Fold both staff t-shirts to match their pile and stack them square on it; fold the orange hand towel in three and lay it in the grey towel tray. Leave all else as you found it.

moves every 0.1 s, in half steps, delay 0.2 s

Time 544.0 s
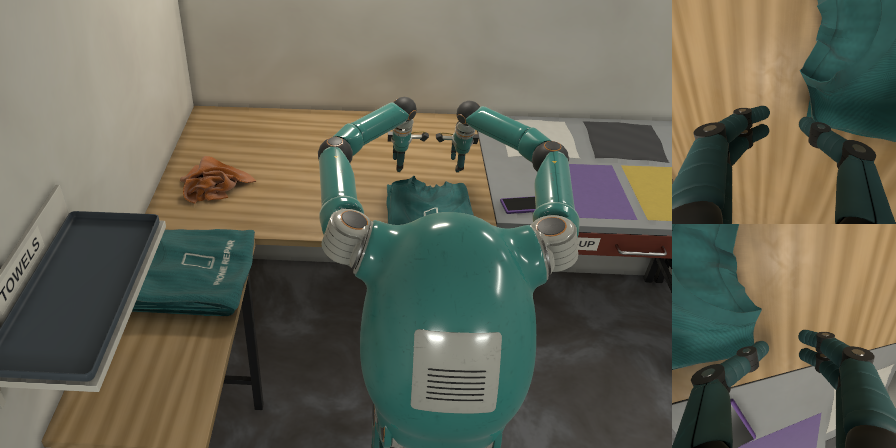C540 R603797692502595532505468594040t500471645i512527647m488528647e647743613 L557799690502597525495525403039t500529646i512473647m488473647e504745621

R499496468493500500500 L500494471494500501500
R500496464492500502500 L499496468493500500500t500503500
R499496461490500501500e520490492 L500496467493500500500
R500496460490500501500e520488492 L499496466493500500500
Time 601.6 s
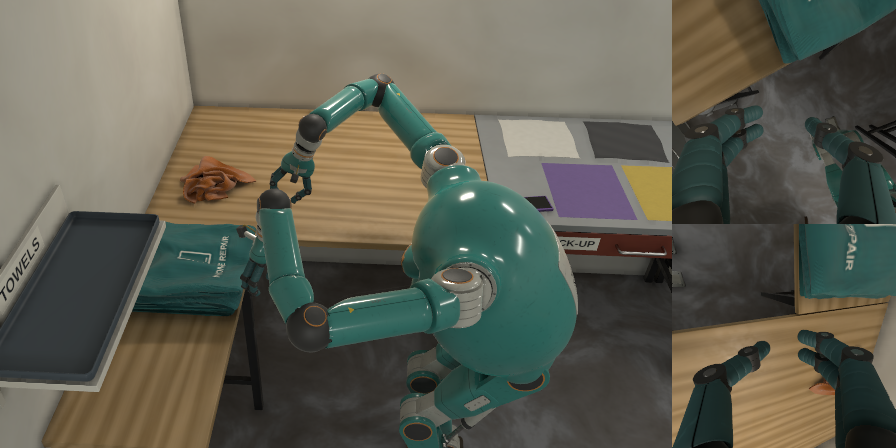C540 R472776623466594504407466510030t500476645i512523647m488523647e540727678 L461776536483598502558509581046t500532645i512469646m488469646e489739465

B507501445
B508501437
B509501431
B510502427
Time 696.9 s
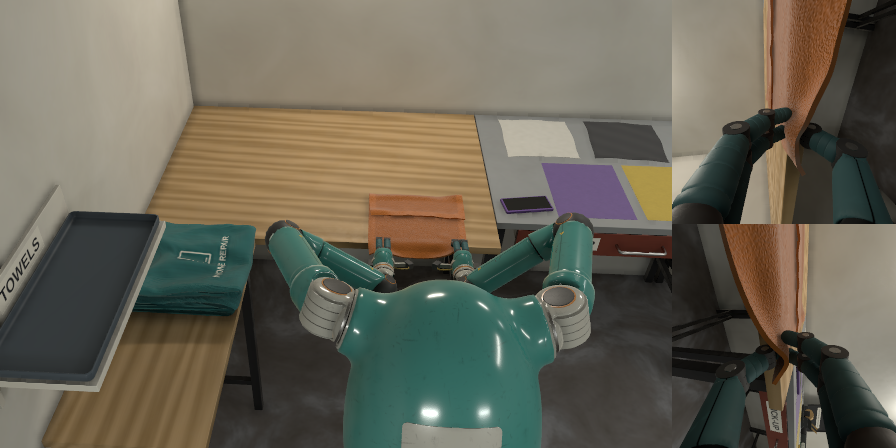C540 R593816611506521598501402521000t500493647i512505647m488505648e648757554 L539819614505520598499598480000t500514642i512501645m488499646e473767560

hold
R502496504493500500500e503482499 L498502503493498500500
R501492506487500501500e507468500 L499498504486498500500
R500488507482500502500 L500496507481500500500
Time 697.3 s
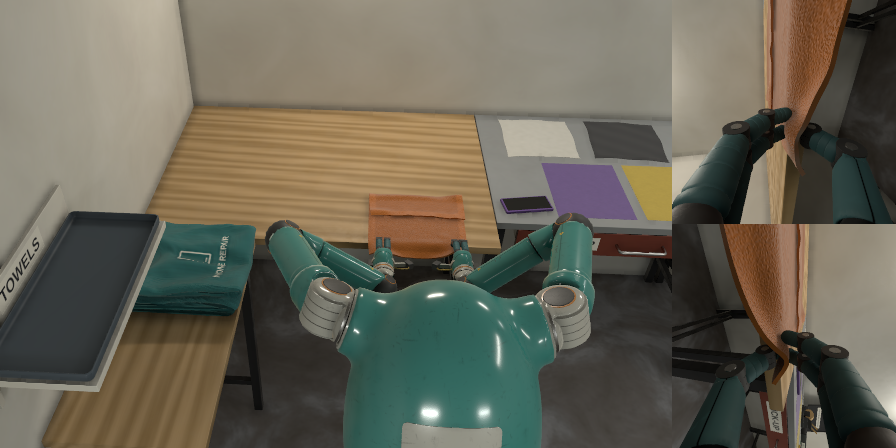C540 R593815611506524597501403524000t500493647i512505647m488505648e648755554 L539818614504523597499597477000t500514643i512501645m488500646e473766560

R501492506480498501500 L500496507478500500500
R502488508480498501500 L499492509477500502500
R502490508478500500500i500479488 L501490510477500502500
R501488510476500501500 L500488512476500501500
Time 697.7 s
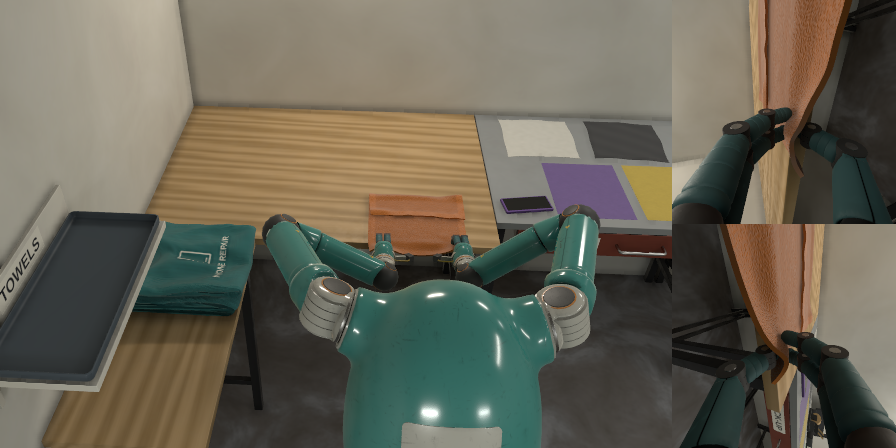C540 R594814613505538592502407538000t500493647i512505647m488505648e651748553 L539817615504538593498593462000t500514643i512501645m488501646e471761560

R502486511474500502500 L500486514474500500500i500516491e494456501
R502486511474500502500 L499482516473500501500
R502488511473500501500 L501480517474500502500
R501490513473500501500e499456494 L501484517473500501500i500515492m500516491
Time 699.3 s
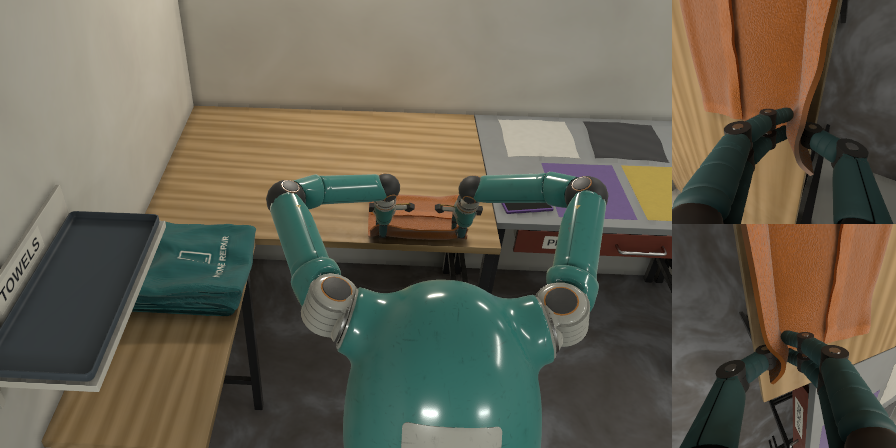C540 R594805621501592539505461592000t500493646i512505647m488505648e647728552 L540808624503592539496539408000t500515643i512502645m488502645e477738562

R501496510480500501500 L501494510480500501500
R501496510481500500500 L501494510483498501500
R502496508484500499500 L499496509484498502500
R499498504490500501500 L499498504490500501500
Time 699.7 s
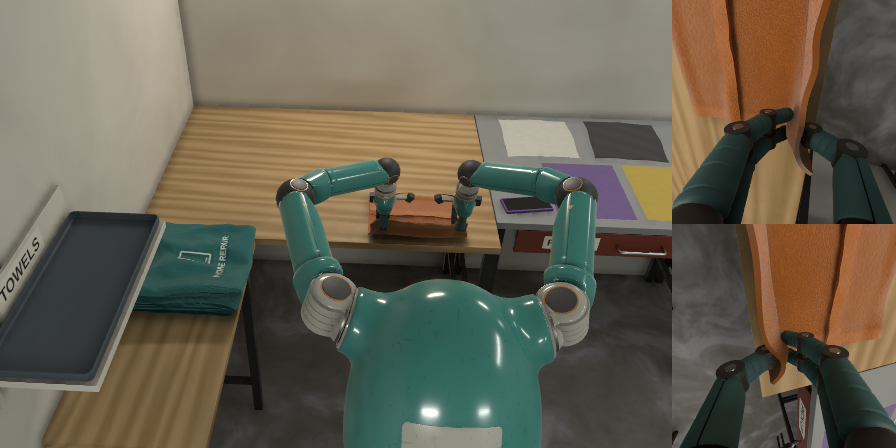C540 R594804623501597524505476597000t500493646i512505647m488505648e642731554 L540807626502597524496524403000t500515643i512502645m488502645e482739564

hold
hold
hold
hold
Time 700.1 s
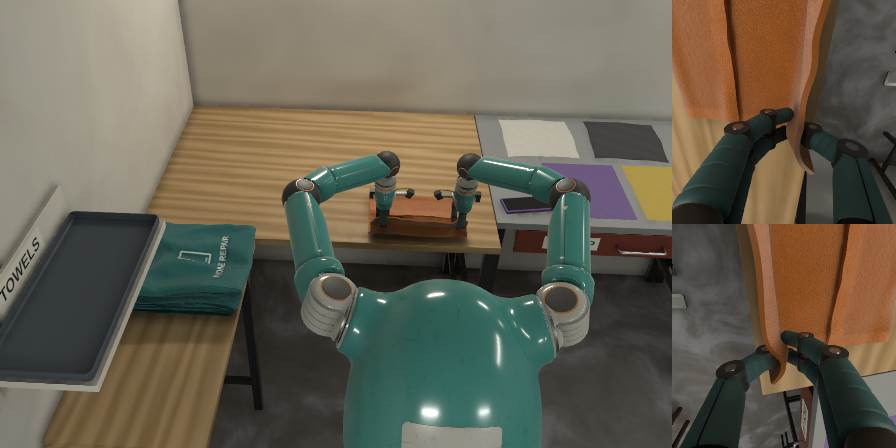C540 R594804623501598520505480598000t500493646i512505647m488505648e640732555 L540806626501598520496520402000t500515643i512502645m488502645e484739564

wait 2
B504500500
B516500501
B531500501
B545500502
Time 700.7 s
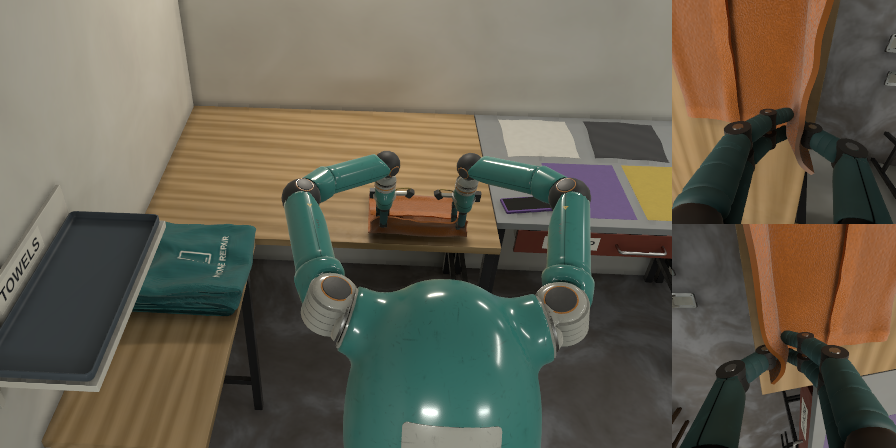C540 R594803625501598521504479598000t500493646i512505647m488505648e640732558 L540806628501598521496521402000t500515643i512502645m488502645e484739567

B554500502
B556500502
B552500502
B543500502
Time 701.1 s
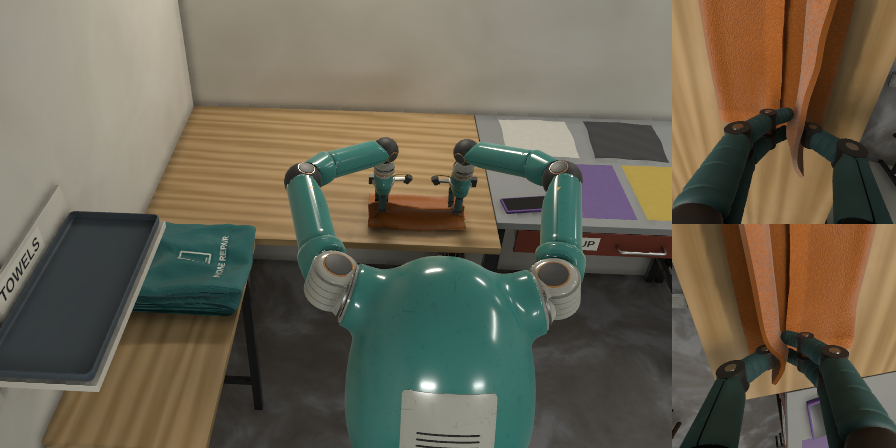C540 R594804648501598520504480598000t500493646i512505647m488505648e641732579 L540807650501598520496520402000t500515643i512502645m488502645e485739588

B529500502
B512500501
hold
hold
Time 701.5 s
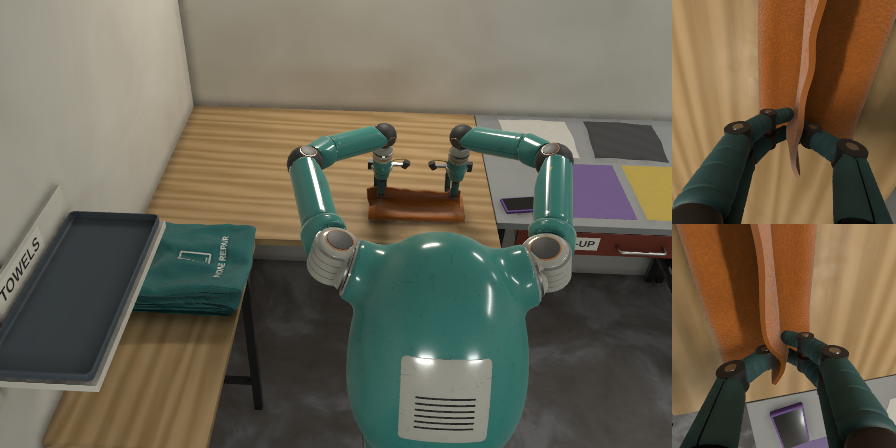C540 R594805662501598520503480598000t500493646i512505647m488505648e641732594 L540807664501598520497520402000t500515643i512502645m488502645e485739601

hold
hold
hold
hold
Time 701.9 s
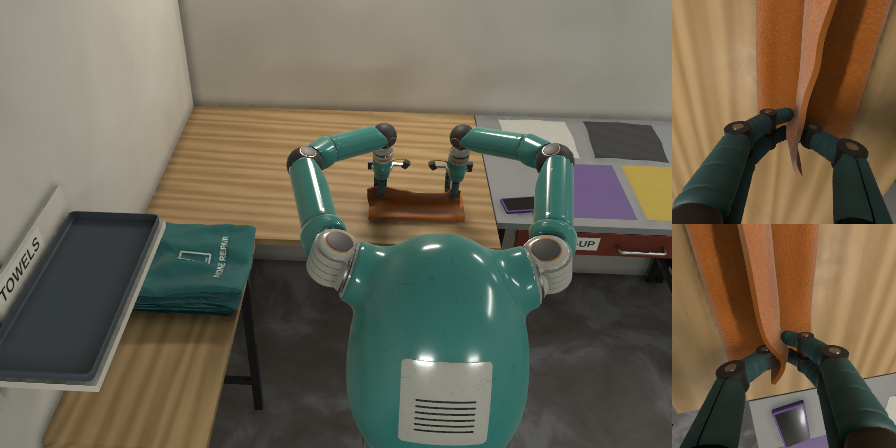C540 R594804661501598520503480598000t500493646i512505647m488505648e641732593 L540807663501598520497520402000t500515643i512502645m488502645e485739600

hold
hold
hold
R501502503497500501500 L501502503497500501500
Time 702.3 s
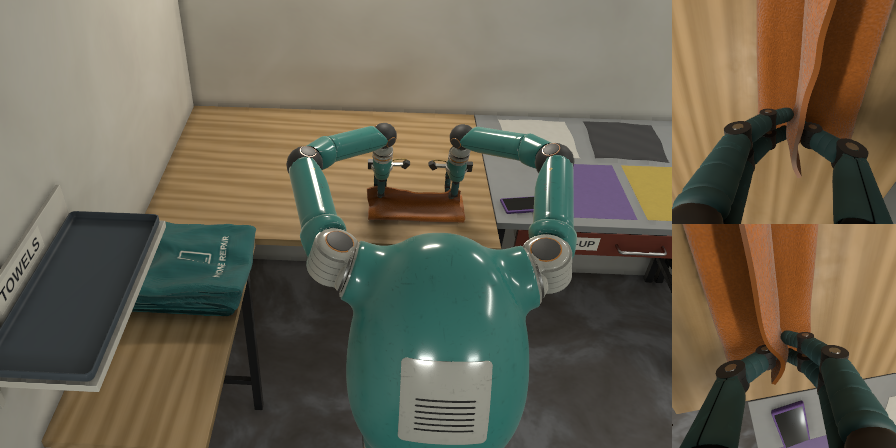C540 R594804661501598520503480598000t500493646i512505647m488505648e641732593 L540806663501598520497520402000t500515643i512502645m488502645e485739600

R502504504494500501500 L503504507494500501500
R504508508491502499500 L503506509492500502500
R505508511491502499500 L503506509490502501500
R504508512490500501500 L504506512490502501500
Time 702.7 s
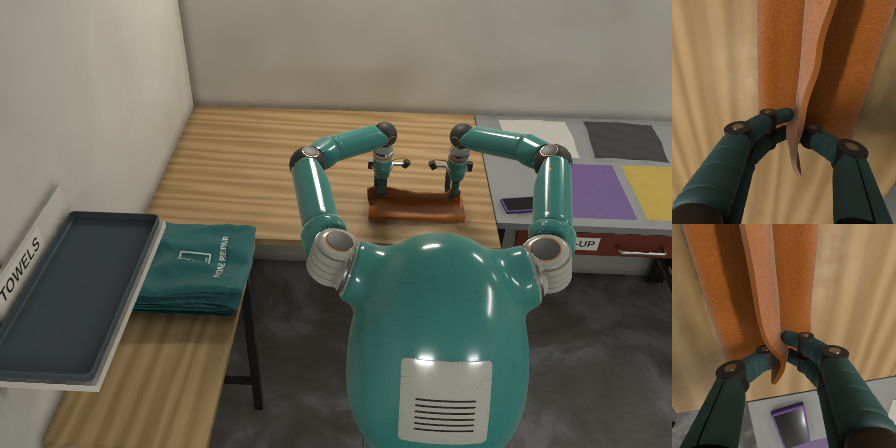C540 R595805662501599516504484599000t500493646i512505647m488505648e639734594 L540807664501599517496517401000t500515643i512502645m488502645e488740601

R505508511490500501500 L504506512490500501500
R505510511490502501500 L505506511490500501500
R503508509490502501500 L503506509490502501500
R504508508491500499500 L503506509490502501500
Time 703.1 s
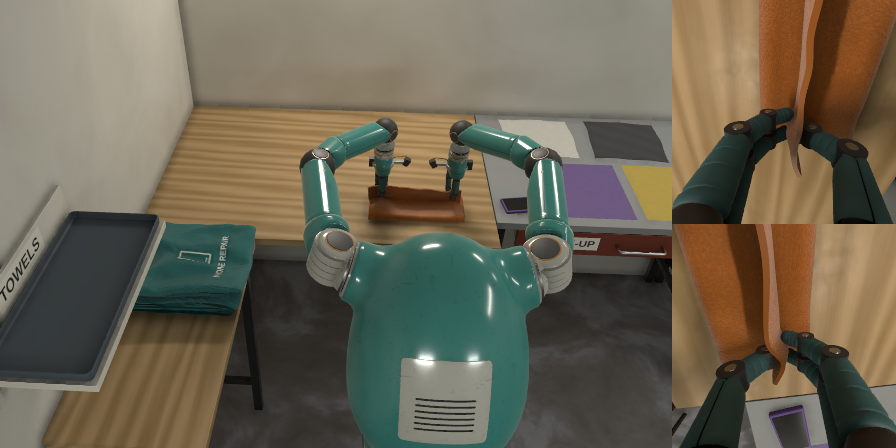C540 R596807664500600509505491599000t500493646i512505647m488505648e634738595 L542809666501600509496509400000t500515643i512502645m488502645e495743602

R503506507493500500500 L502506508492500502500
R502504504
hold
L500500500
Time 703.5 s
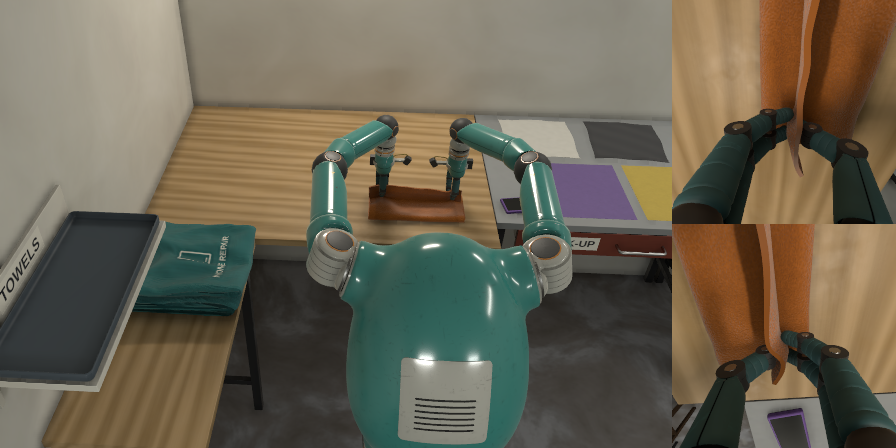C540 R596808665500600503505497600000t500493646i512505647m488505648e630741596 L542810668500600503495503400000t500515643i512502645m488502645e502745603

hold
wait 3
R501498498
hold
hold
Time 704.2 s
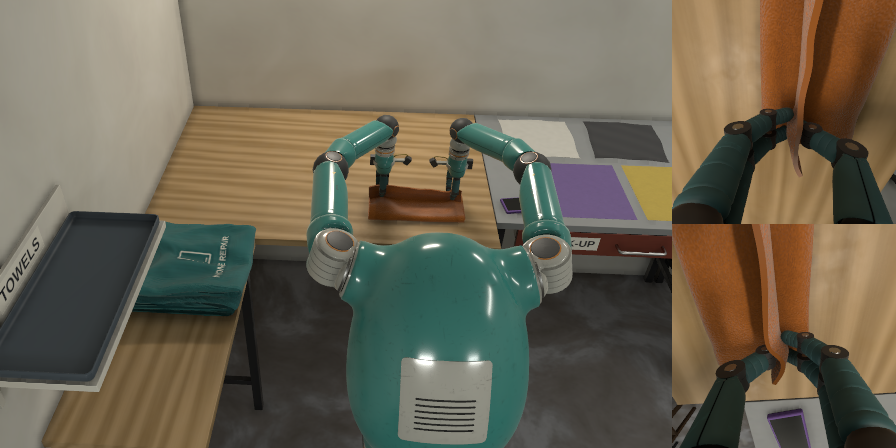C540 R596808665500600504505496600000t500493646i512505647m488505648e630741596 L542810668500600503495503400000t500515643i512502645m488502645e502745603

hold
R501500503t500524486i500483491m500482490 L501500503t500484493i500512493m500513492
R501500506501500498500t500507494i500498496m500497496 L501500506503500499500t500495498i500496499m500497498
R502502508503500499500t500487498i500515499m500515499 L500498507t500507502i500478502m500479501
R501500510503500499500t500480499i500518499m500518499 L499498509503500499500t500512502m500473501
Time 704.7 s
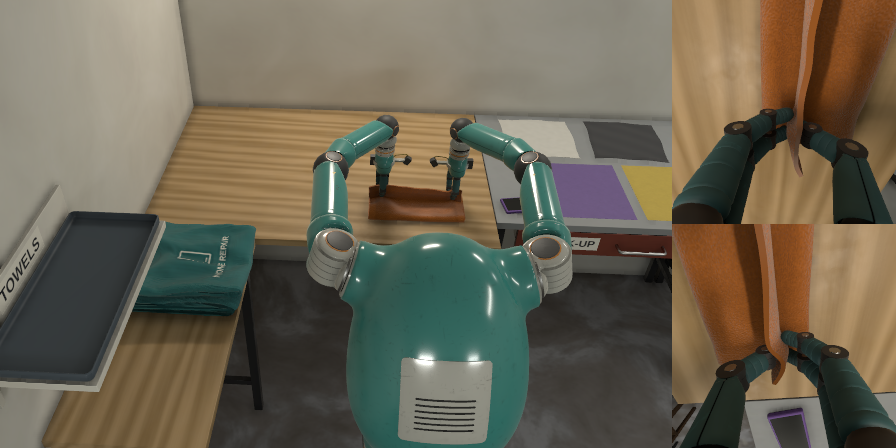C540 R596808665500600504505496600000t500493646i512505647m488505647e630741596 L542810668500600504495504400000t500515643i512501645m488501645e502745603

R501500510503500499500t500477501i500522501m500522500 L501500510503502499500t500515503i500475501m500474501
R500500512504500501500t500487501i500513501m500513500 L501500513504502501500t500509502i500485501m500486501
R500500512504500501500t500496500m500506500 L501500513504500501500t500503501i500492500
R500500512504500501500i500501500 L502498511504500498500
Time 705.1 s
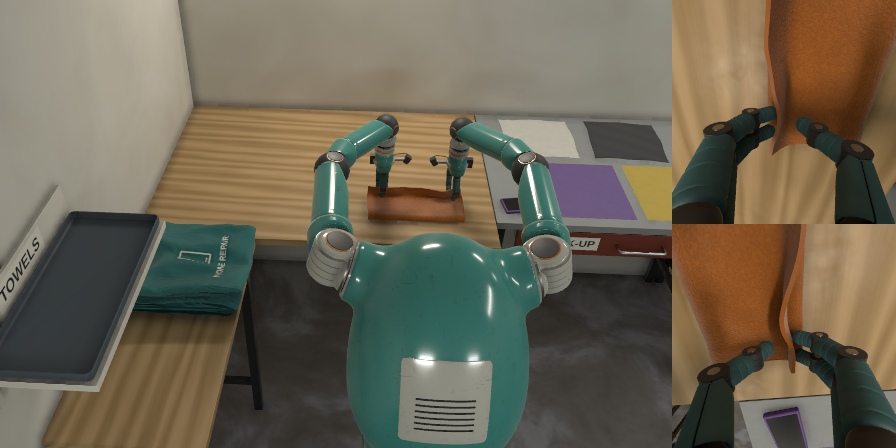C540 R597808667500600506505494600036t500472645i512525647m488525646e629741597 L542810670500600507494507400034t500527645i512476646m488475646e503745603

R500500512504500498500t500501500 L501498510504500498500
R500500512504500498500 L500500512504500501500
R500500512504500501500 L500500512504500501500
R501500510 L501500510
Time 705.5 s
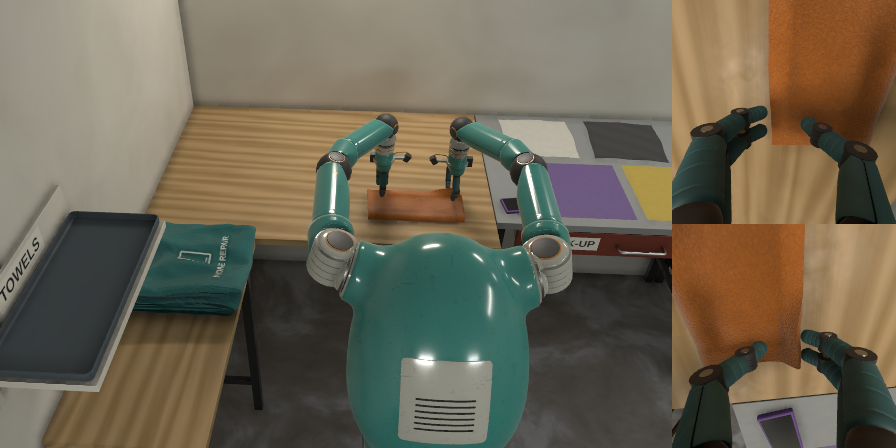C540 R597808670501600509505491599037t500473645i512526647m488526646e627742597 L542809673501600509495509401036t500527646i512474646m488473647e504746603

R502500508503500499500 L502500508503500499500
R500500507 L501500506503500499500
L499500504
hold
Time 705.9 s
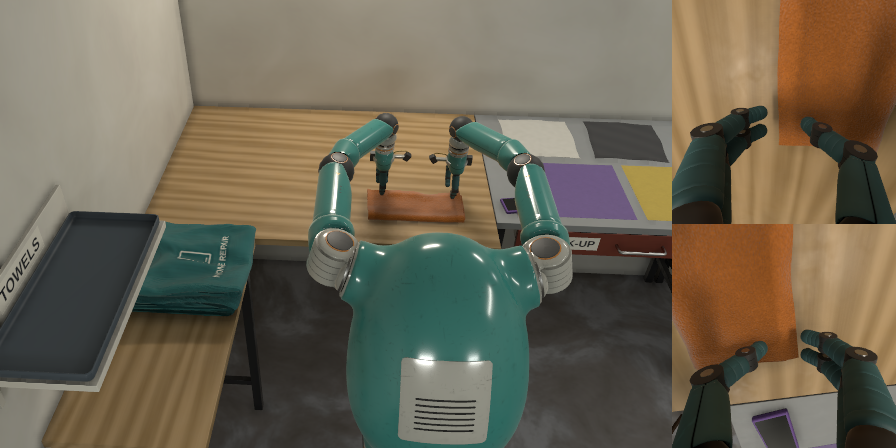C540 R597808672501599511505489599037t500473645i512526647m488526646e626743597 L543809675501599512494512401036t500527646i512474646m488473647e505746603

hold
hold
R499496494 L500496493497500501500
R498494489497500501500 L502494487494500501500
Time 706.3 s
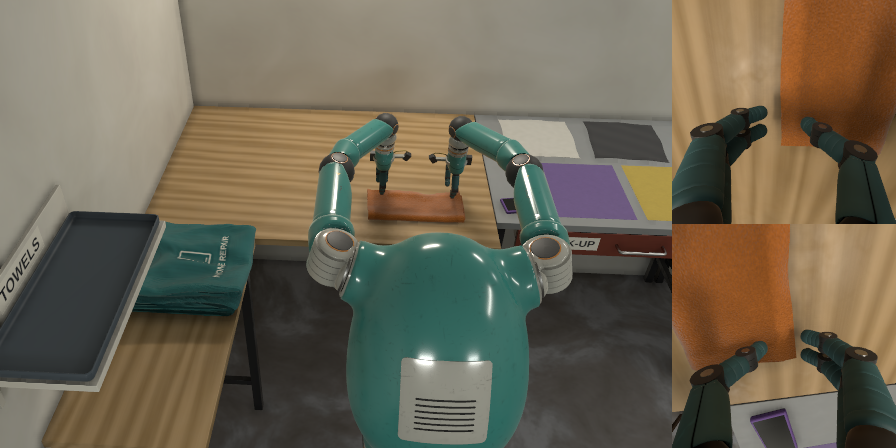C540 R597808672501599511505489599037t500473645i512526647m488526646e625743597 L543809675501599512495512401036t500527646i512474646m488473647e505746603

R497492486494500501500 L504494483494500501500
R495494482492500502500 L505496482493500500500
R495498482492500502500 L504498483493500500500
R495502482493500500500 L504502483492500502500
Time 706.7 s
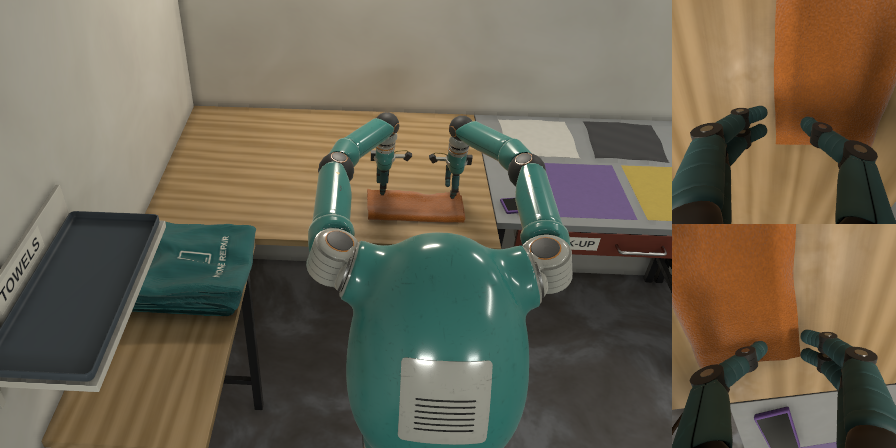C540 R596807669500600508505492600037t500473645i512526647m488526646e627742597 L543808672501600508495508400036t500527646i512474646m488473647e505745603

R497508483493500500500 L504508483492500502500
R497512486493500500500 L504512483493500500500
R497516486494500501500 L502516487496500499500
R498516489496500499500 L501514491496500499500
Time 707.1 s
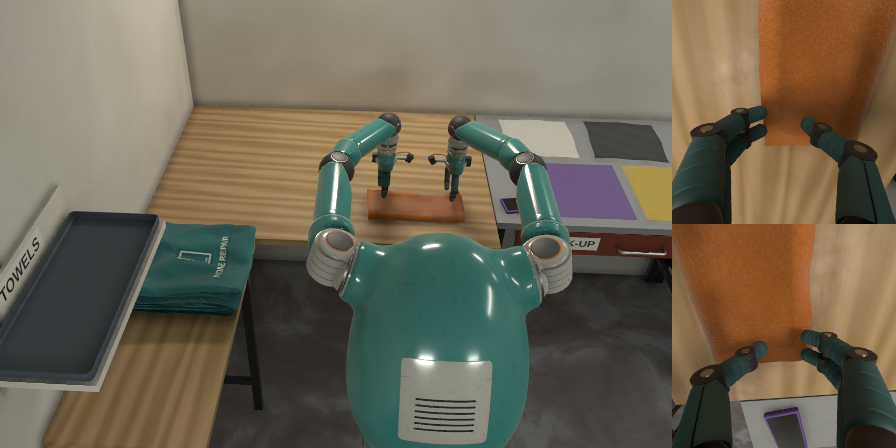C540 R595808666500600503505497600037t500473645i512526647m488526646e627742597 L544809668500600502494502400036t500527646i512474646m488473647e505746603

R499510494497500501500 L502510494
hold
hold
hold
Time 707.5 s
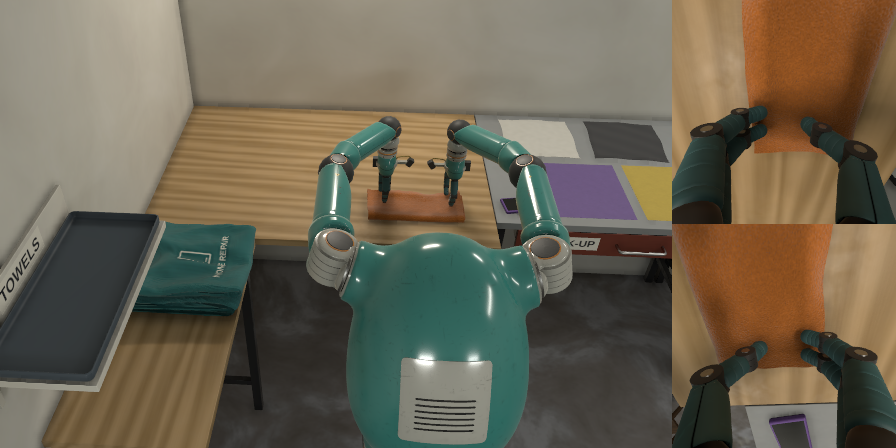C540 R595810664500600501505500600037t500473645i512526647m488526646e627743597 L544812667500600500494500400036t500527646i512474646m488473647e505747603

hold
R500502500 L500502500
R500504500 L500504500
R500504500 L500506500
R500504500 L500504500
R500504500 L500504500
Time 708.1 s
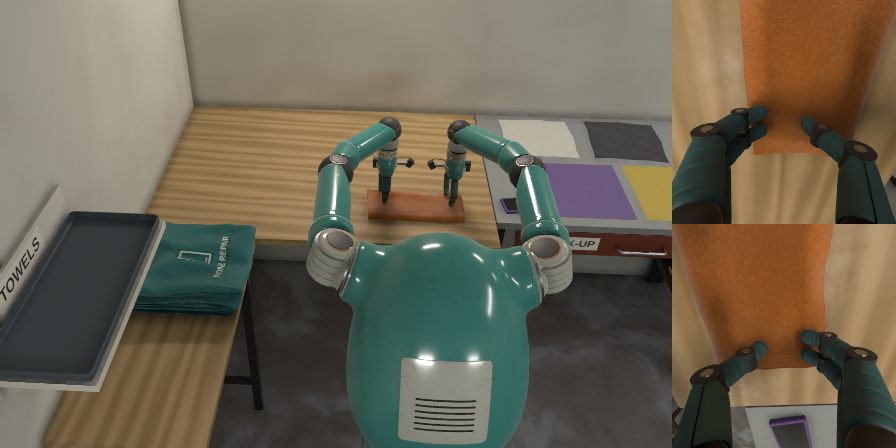C540 R595811664500600501505500600037t500473645i512526647m488526646e627744597 L544812667500600500494500400036t500527646i512474646m488473647e505748603

R498504499 L500504500
R500504500 L500506500
R500504500 L500506500
R500504500
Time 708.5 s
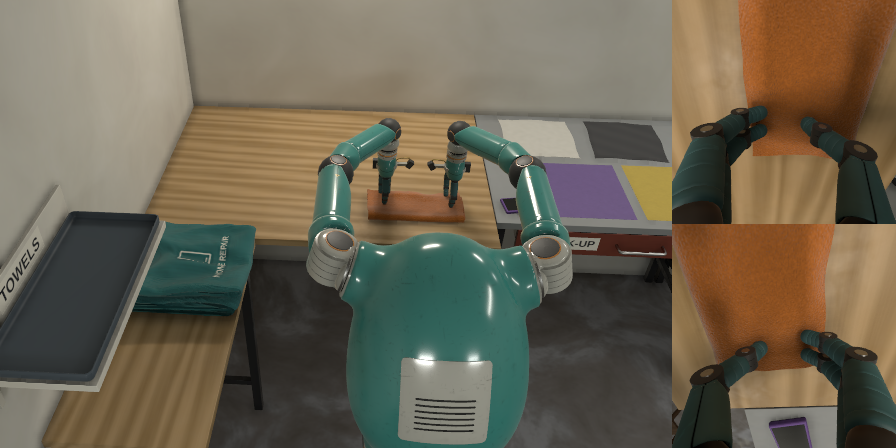C540 R595812664500600501505499600037t500473645i512526647m488526646e627744597 L544813667500600500494500400036t500527646i512474646m488473647e505748603

R500504500 L500504500
R500504500 L500506500
hold
hold
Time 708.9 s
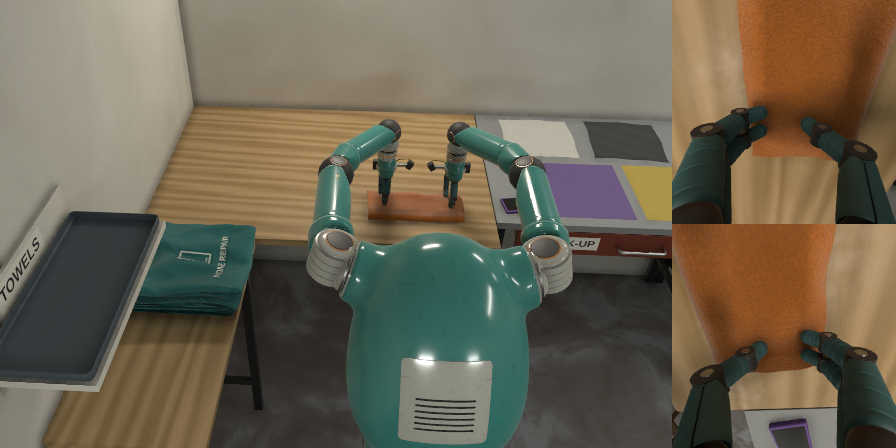C540 R595812664500600501505499600036t500473645i512526646m488526646e627744597 L544814667500600500494500400036t500527646i512474646m488474647e505749603

hold
Lm500501500
Rm500499501 L500504500
R500504500
L500504500i500500501
hold
Lt500500499
Li500499500
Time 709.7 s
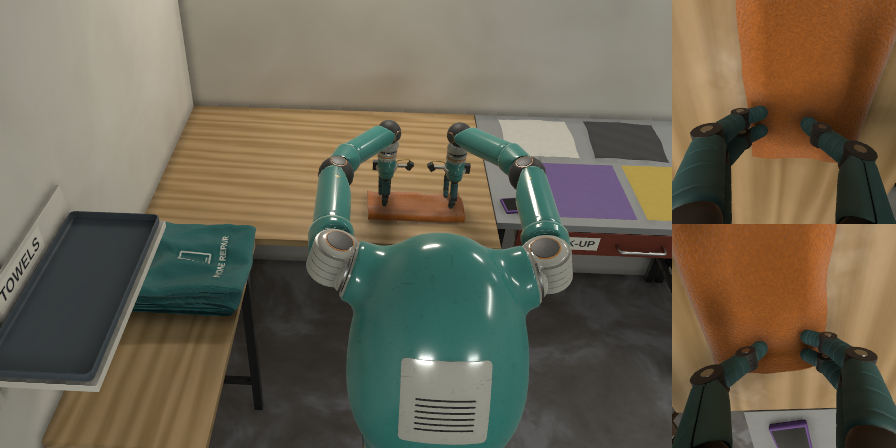C540 R595813664500600501505499600036t500473645i512526646m488526647e627745597 L544814667500600500494500400036t500527645i512474647m488474647e505749603

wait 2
R499502497m500500499 L499504497
R500502493 L500504493
R499504487 L499504487t500500501
R500504486 L500504486
R500502486i500500501m500499500 L498504484
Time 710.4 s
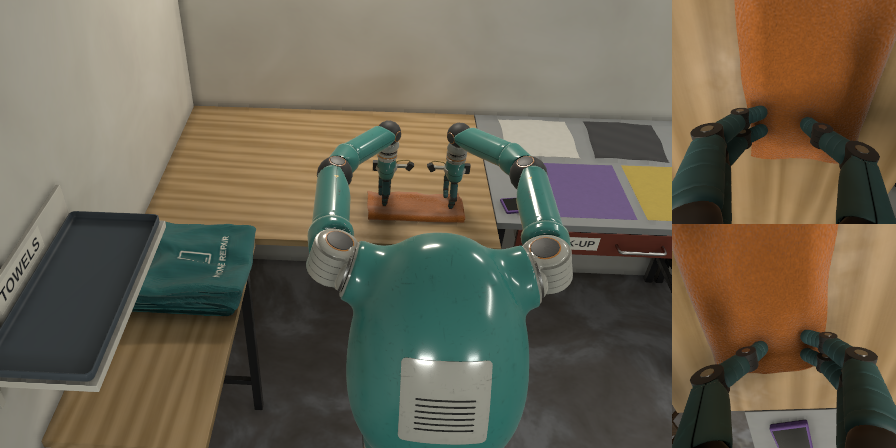C540 R595813663500600501505499600036t500473645i512526646m488526646e629744597 L544815666500600500494501400035t500527645i512473647m488474647e503749603

R499502483 L498504484
R500504481 L499504483
R500504481t500498501i500499500 L500504481t500502501
R500502481 L499506480i500501500
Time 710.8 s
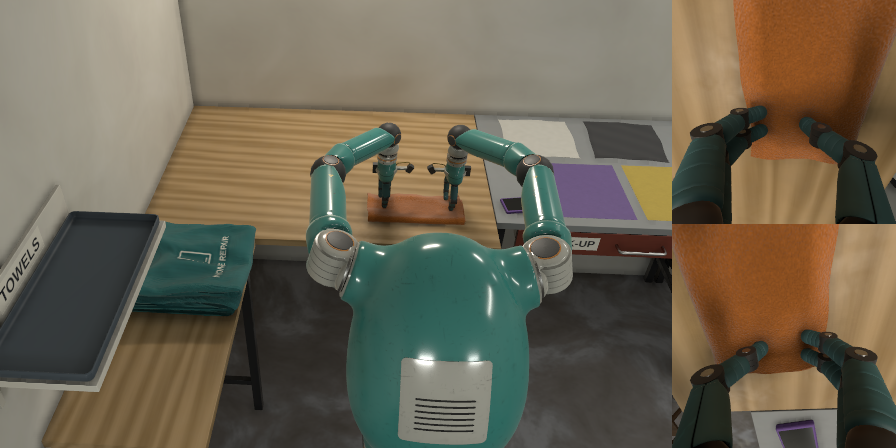C540 R594813660500600501505499600036t500474645i512527647m488526646e634742596 L544815662500600501494501400035t500526645i512473647m488474647e498748603

R500504478 L499504480
R500504478 L497504479
R498504477i500499499 L498506477t500503500m500500499
R499504476 L498504477
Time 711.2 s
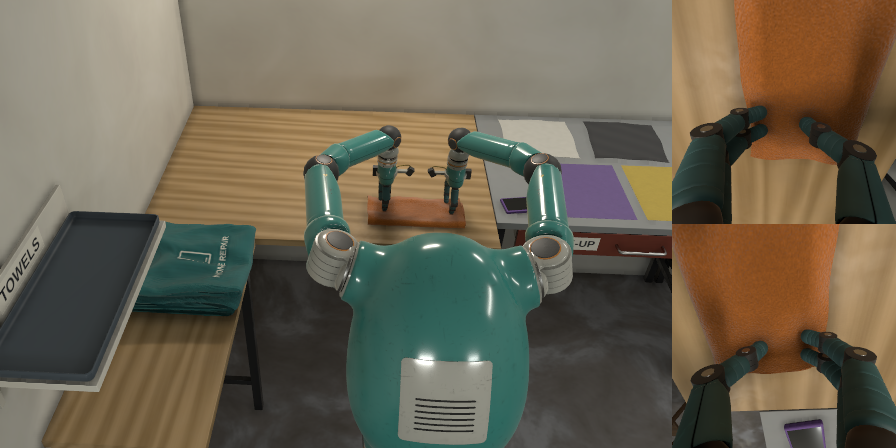C540 R594813656500600501505499600036t500473646i512527647m488526646e638741595 L544815658500600501494501400035t500526646i512473647m488474647e494747602

R499504476 L499504476
R499504476t500498500i500499500m500499501 L499504476t500503501
R499504476 L499504476m500501500
R499504476 L499504476i500501500m500501501
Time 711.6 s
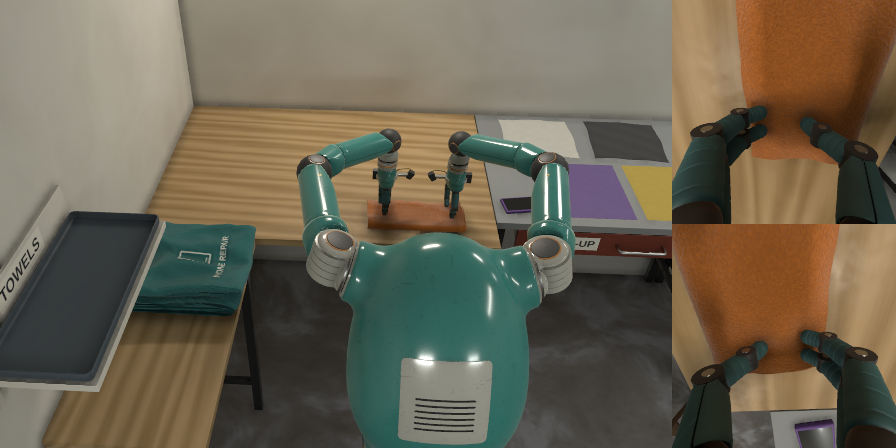C540 R594813651500600501505499600036t500473646i512526646m488526646e642739594 L544815653500600501495501400036t500527645i512474647m488474646e490747602

R500504474 L499506476
R500504474 L498506474
R499504476m500499500 L498504474
R499504476 L498506474
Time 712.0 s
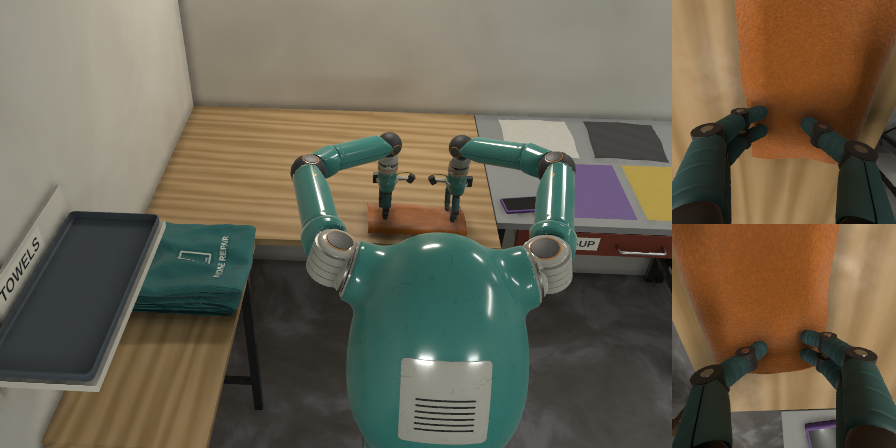C540 R594813646500600501505499600036t500473645i512526646m488526647e645738593 L544815649500600501494501400036t500527646i512474647m488474647e486746601

R499504476 L499506476i500501500
R500504474 L498506477
R499504476m500500499 L498506474t500501500
R499504476t500499500 L498504474
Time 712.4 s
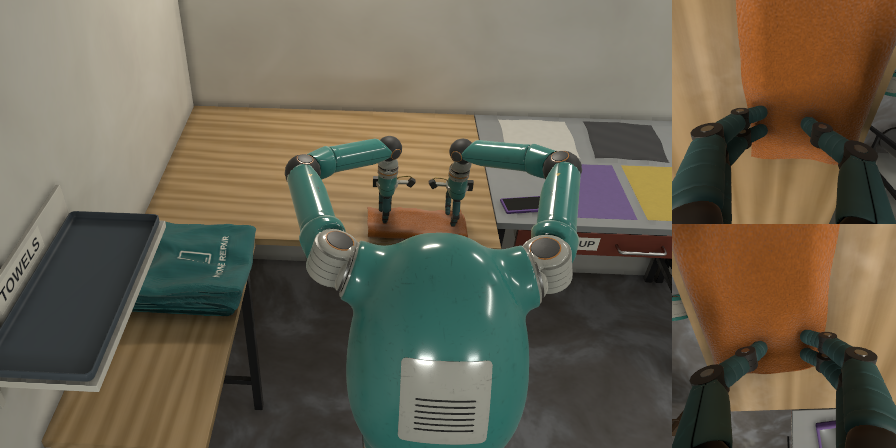C540 R594813641500600501505499600036t500473645i512526646m488526647e648737592 L543815643500600501494501400036t500528646i512474647m488474647e483746600

R499504476 L498506477
R501504477i500500501 L498506477
R500504478 L498504477t500502501
R500504478 L499506480
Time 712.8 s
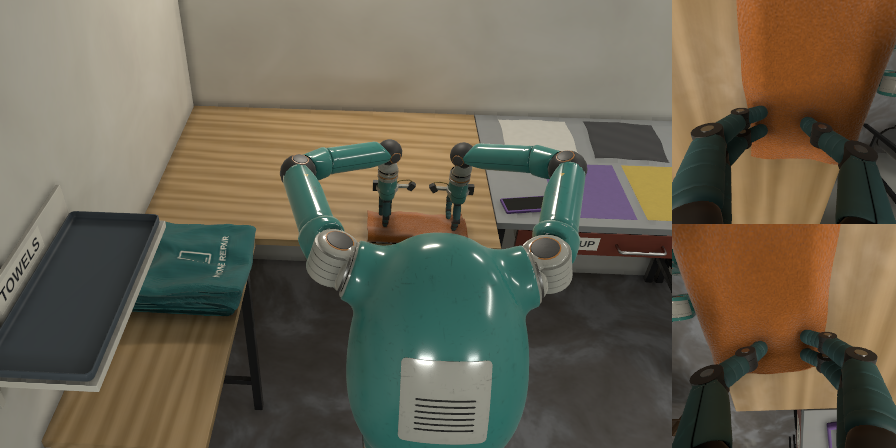C540 R593813636500600502505498600036t500473645i512526647m488526646e651736590 L543815639500600501494501400035t500527645i512474647m488474647e480745599

R500504478i500499500 L499506480
R499504480 L499504480
R500504481 L499506480
R499504483m500499501 L499506483
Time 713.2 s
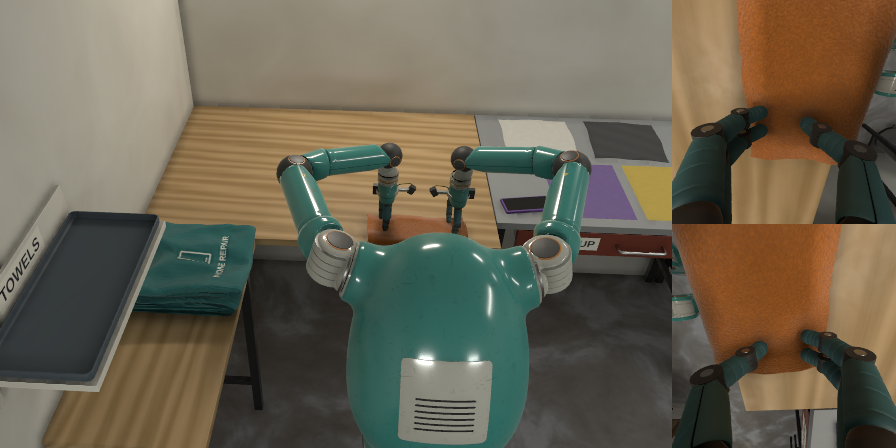C540 R593813632500600502505498600036t500473645i512526647m488526646e653735590 L543814635500600501495501400036t500527646i512474647m488474647e478745599

R499504483 L499504483
R500504486497500501500t500498501 L499504483
R500504486 L498506484
R500504488 L498506489t500502500
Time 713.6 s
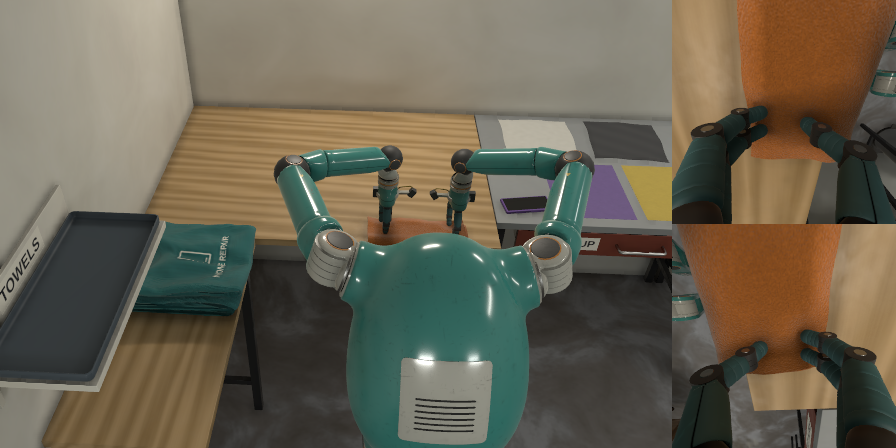C540 R593813628500600501505499600036t500473645i512526647m488526647e654735589 L543814631500600501494501400036t500527646i512474647m488474647e476745598

Rt500499501
hold
Ri500499499
Rt500499500
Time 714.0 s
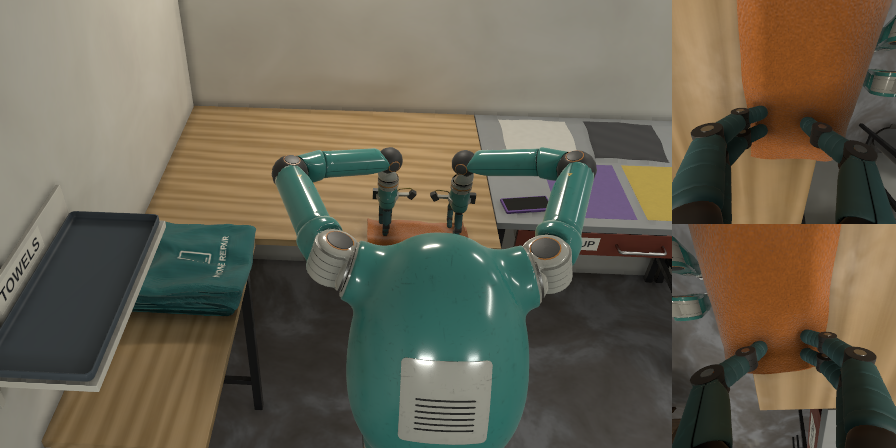C540 R593813627500600501505499600036t500473646i512526646m488526647e654735589 L542815630500600501495501400036t500527645i512474647m488474647e475745598

Rm500500499
hold
R501504496 L500504493
R499504490498500499500 L500504488
R499502490 L500504488
R500502493 L500502493498498499500m500501499
R501498496i500500501 L499500494
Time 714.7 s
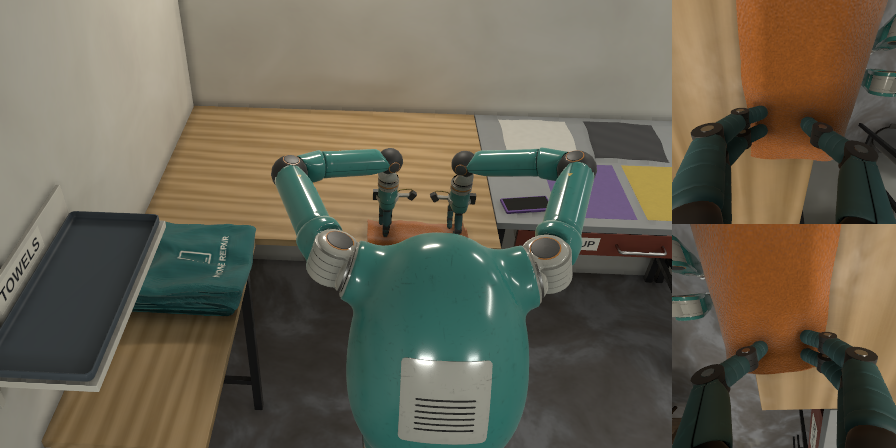C540 R593813626500600500505500600036t500473646i512526646m488526646e655735588 L542814629500600501494501400036t500527645i512474647m488474647e475745598

R501494498m500500501 L499496497
R500490500 L499492497
R500486500t500499500 L500486500
R500482500 L500482500m500499500
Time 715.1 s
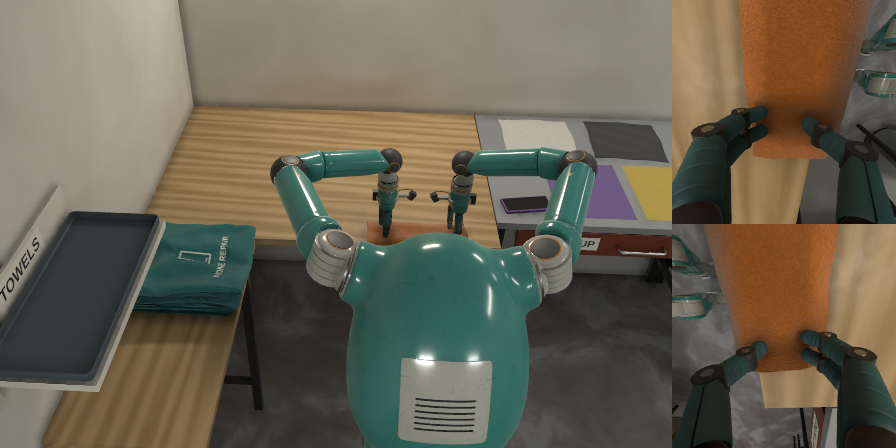C540 R593811625500600500505500600037t500472646i512526647m488526647e655734588 L542813628500600500495500400036t500528646i512475647m488475646e474744598

R500482500t500501500 L500480500t500499500i500499500m500499501
R500482500 L500482500
R500484500 L500484500
R500490500 L500490500t500499500
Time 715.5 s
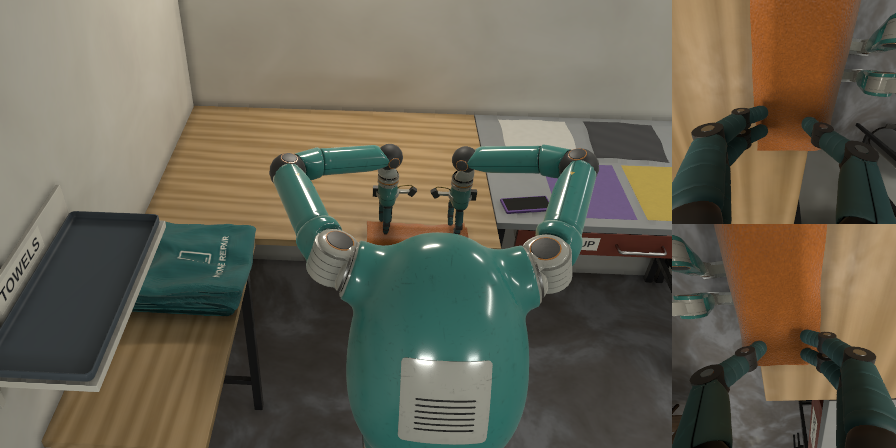C540 R593808625500600500505500600036t500473646i512526647m488526647e655732588 L542809628500600500495500400037t500528646i512474647m488474646e474742597

R500496500
hold
hold
hold
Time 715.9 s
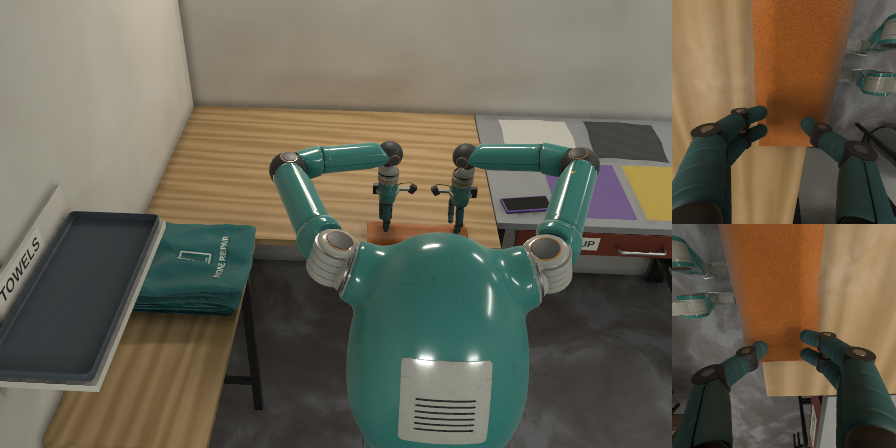C540 R593806625500600500505500600036t500473646i512526647m488526647e655732587 L542808628500600500495500400036t500527646i512474647m488474647e474742597

B498500500
B490500500
B476499500
B460498499
B449498499
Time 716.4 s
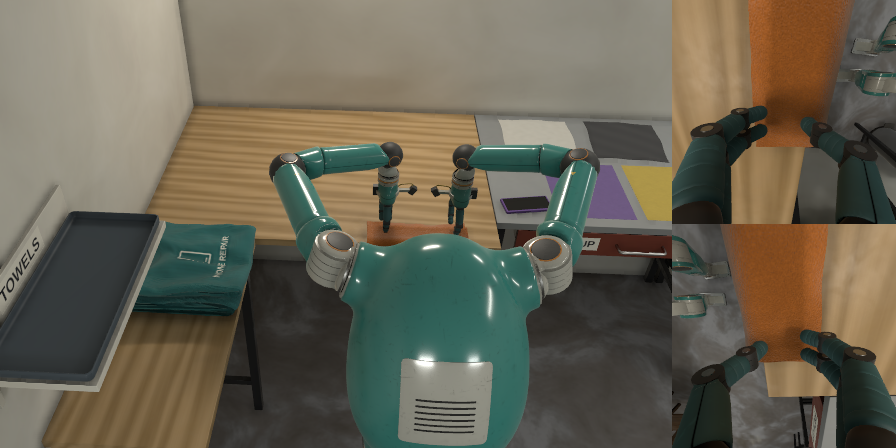C540 R593807619500600499505501600036t500473646i512526647m488526647e655732583 L542809622500600499495499400036t500527646i512474647m488474647e474742593

B444498499
B446498499
B454498499
B467498500
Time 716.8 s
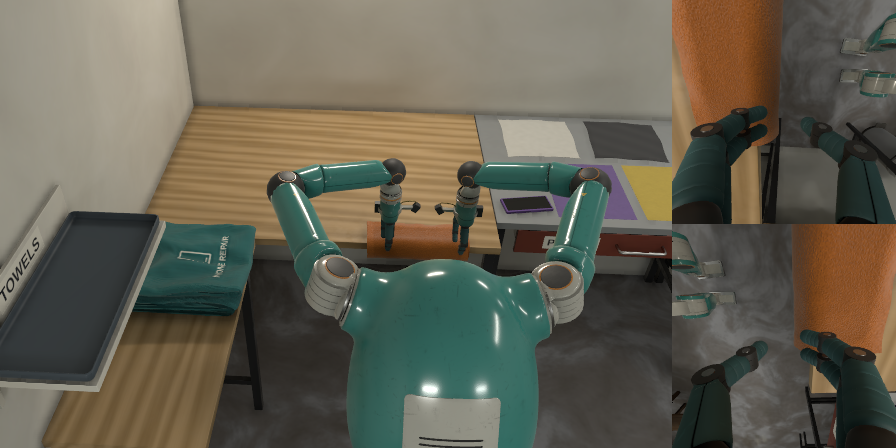C540 R593806597500600500506500600036t500473646i512526647m488526647e655732560 L542808600500600500495500400036t500527646i512474647m488474647e474742570

B483499500
hold
hold
hold
